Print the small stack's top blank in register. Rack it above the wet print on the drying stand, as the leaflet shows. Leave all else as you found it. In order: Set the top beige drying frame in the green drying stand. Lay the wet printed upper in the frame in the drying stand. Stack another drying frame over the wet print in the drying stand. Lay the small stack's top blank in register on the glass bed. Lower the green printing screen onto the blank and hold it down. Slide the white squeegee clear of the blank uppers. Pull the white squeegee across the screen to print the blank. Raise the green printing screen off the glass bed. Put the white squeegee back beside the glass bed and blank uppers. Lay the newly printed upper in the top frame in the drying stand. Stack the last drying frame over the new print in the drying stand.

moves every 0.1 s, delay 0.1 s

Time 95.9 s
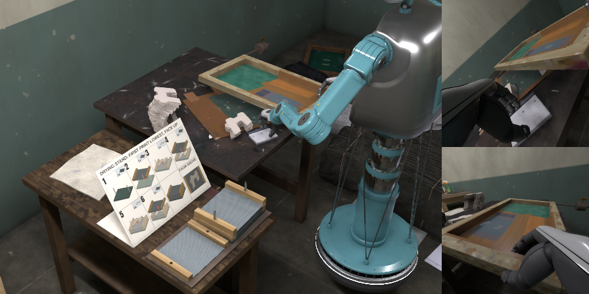C537 R617847803456571445422500562030t516524624i521568625m504569625e721782830 L549846741492598515547518414036t515479624i521428625m504427625e577775646

R500505499504500497500
R500505499503500497500e494500503
R500505499503501497500e494500503
R500503499502501498500e496500501
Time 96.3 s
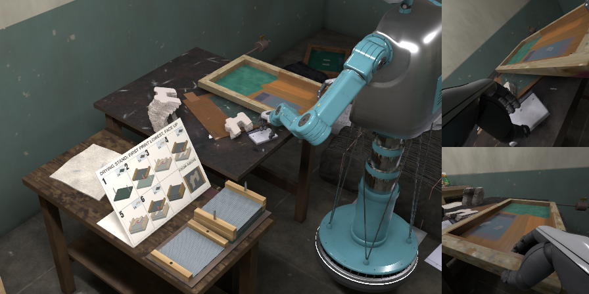C537 R617849802459576449422500562030t516524624i521568625m504569625e719782830 L549847741492598515547518414036t515479624i521428625m504427625e578776646

R500501500501500499500e499500500
L500500500
hold
R501502500t501525492
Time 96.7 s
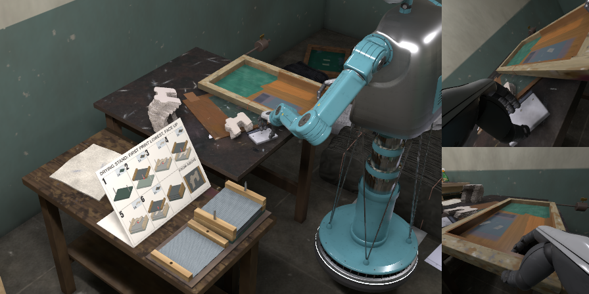C537 R617849802460577451422500562030t516524624i521568625m504569625e718782831 L549847741492598515547518414036t515479624i521428625m504427625e578775646

hold
L500502500
L500507500
L501511500
L501510500
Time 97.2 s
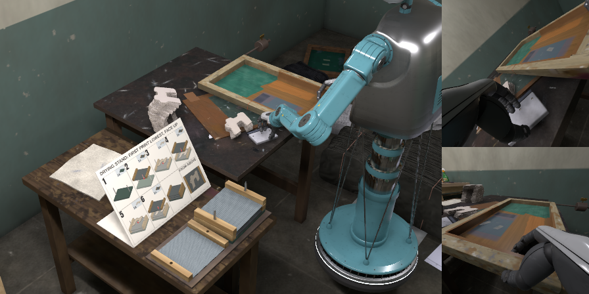C537 R617849802460577451422500562029t516524624i521568625m504569625e718782830 L549849741492598515547518414036t515479624i521428625m504427625e578777647

L500508500
L500507500
L502506499
L505503496
